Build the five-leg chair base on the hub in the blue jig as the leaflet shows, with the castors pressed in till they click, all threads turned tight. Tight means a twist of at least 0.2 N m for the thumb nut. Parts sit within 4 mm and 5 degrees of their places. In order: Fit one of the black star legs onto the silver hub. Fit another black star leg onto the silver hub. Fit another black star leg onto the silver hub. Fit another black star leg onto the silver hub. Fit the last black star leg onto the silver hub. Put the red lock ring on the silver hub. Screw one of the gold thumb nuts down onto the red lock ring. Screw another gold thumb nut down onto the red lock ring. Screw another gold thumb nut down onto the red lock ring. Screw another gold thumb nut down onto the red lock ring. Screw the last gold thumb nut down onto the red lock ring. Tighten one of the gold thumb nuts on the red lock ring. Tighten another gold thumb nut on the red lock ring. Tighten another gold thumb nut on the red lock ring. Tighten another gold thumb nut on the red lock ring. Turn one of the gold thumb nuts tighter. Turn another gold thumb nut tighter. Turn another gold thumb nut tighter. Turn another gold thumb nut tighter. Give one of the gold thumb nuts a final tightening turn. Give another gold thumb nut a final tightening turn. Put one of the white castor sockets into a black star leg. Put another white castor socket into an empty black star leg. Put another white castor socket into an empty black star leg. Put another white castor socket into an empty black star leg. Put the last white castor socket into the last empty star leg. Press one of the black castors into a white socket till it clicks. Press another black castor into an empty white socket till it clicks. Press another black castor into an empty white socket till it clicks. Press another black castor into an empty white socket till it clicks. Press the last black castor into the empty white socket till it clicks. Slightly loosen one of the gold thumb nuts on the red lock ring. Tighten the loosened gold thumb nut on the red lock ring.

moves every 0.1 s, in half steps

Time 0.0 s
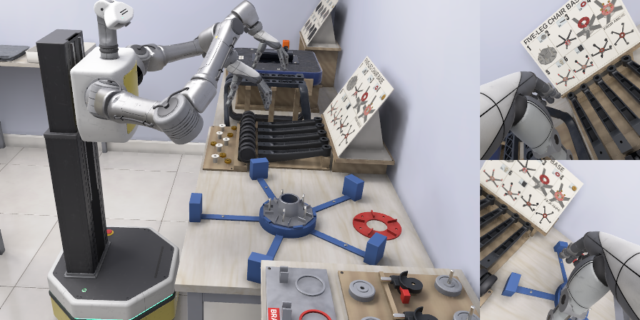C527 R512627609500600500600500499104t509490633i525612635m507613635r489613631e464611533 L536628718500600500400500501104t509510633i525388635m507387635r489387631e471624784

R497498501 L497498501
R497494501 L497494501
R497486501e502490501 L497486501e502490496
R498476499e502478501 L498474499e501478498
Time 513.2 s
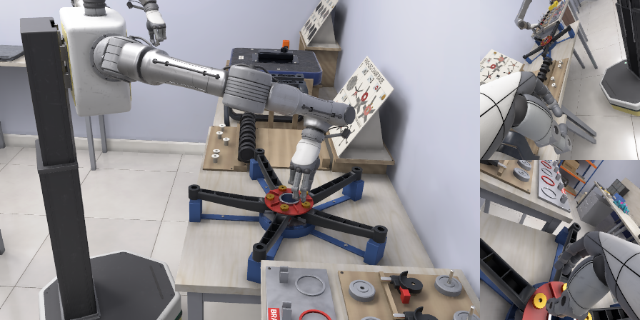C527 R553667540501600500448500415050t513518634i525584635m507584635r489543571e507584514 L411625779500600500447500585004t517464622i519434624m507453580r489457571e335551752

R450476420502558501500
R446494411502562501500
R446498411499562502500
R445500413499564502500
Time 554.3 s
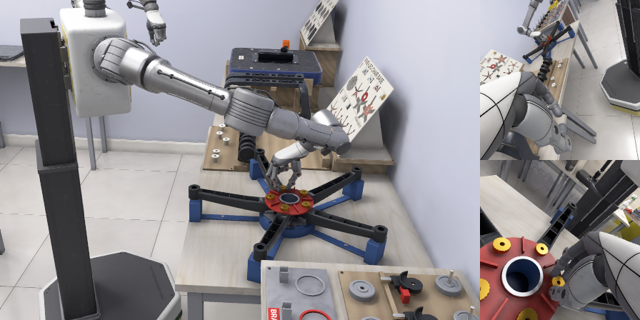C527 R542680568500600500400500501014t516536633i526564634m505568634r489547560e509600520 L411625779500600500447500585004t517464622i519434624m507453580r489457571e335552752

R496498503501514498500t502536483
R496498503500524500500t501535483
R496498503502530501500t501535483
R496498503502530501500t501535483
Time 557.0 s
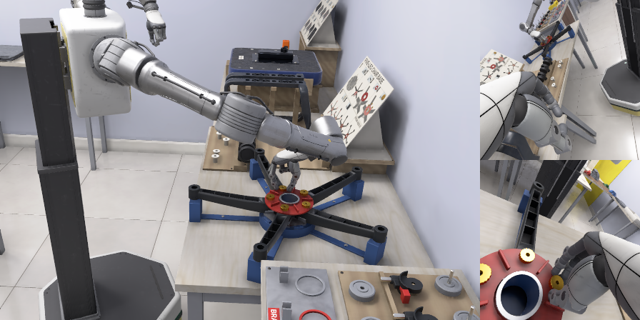C527 R541680569500600500411500545024t515531634i526569635m506573635r489547560e504601512 L411625779500600500447500585004t517464622i519434624m507453580r489457571e335552752

Rm501500500
Rm500498500
Rt500501500i500499500
hold
Rm500499500
hold
R497488496t499497500i500503500m500502500r500498504
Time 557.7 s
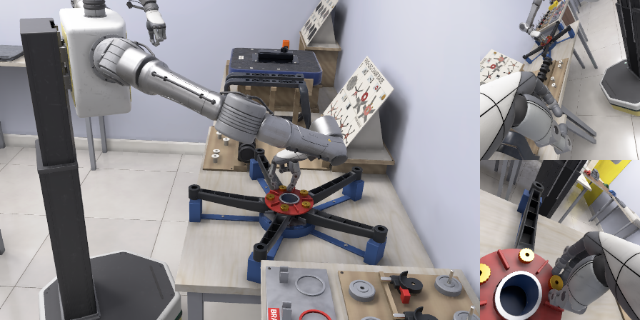C527 R541680569500600500411500545023t515531633i526569634m507571635r489547560e504601512 L411625779500600500447500585004t517464622i519434624m507453580r489457571e335552752

R498470495500498500500i500504501r500499505
R498464478500486500500i500504501r500499506
R497474451500468500500t500499501r500499506
R496486429500456500500r500499505
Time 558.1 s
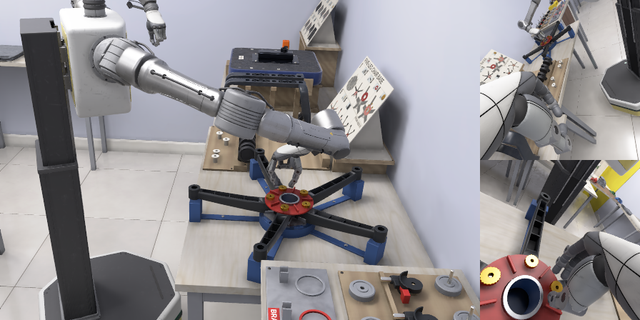C527 R541674564500600500406500534029t515528634i526573635m507573635r489545567e504597510 L411625779500600500447500585004t517464622i519434624m507453580r489457571e335552752

R496494420500450500500r500498504
R497500418500448500500
R497500423498450499500
R496506436497458501500r500500501
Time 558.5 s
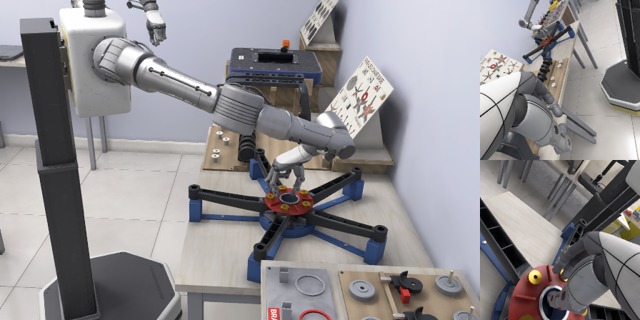C527 R541673547501600501400501498029t515528634i526573635m506573635r489543571e502593507 L411625779500600500447500585004t517464622i519434624m507453580r489457571e335552752

R497520455497470501500
R498530474497484501500
R499528490
R497520496500498500500
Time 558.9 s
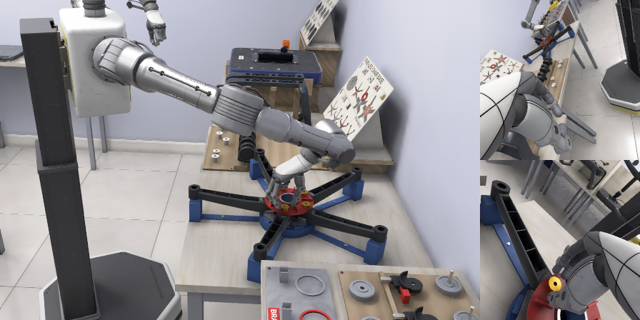C527 R541679541500600500401500484029t515528634i526573635m506573635r489544571e502594508 L411625779500600500447500585004t517464622i519434624m507453580r489457571e335552752

hold
hold
hold
hold
R500498500t501504500i500497500m500498500
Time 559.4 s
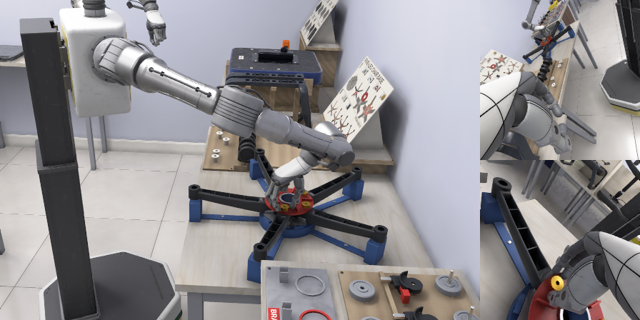C527 R541680541500600500401500484028t515529634i526573635m506573635r489544571e502595508 L411625779500600500447500585004t517464622i519434624m507453580r489457571e335552752

R499498502t501507500i500494500m500494500
Rt502510500i500491500m500491500
Rt500501499i500495500
Rt501511496i499497498m500498498r500500499
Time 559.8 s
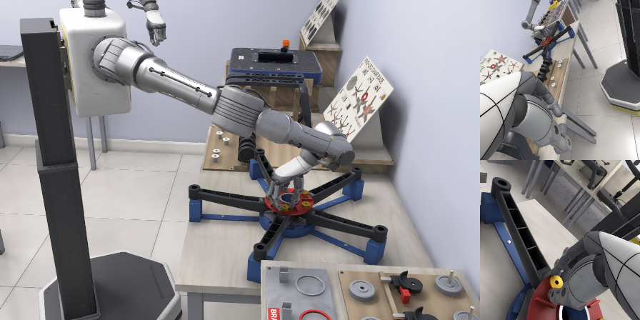C527 R541679541500600500401500484019t515532635i526567636m507568636r489544571e502595508 L411625779500600500447500585004t517464622i519434624m507453580r489457571e335552752

Rt503526490i498491496m500492495r500500497
Rt505540482i497484493m499486492
R498498499500502500500t505538482m499485492r500500497
R496498498500512500500t504537482i497482493m499483492r500500497
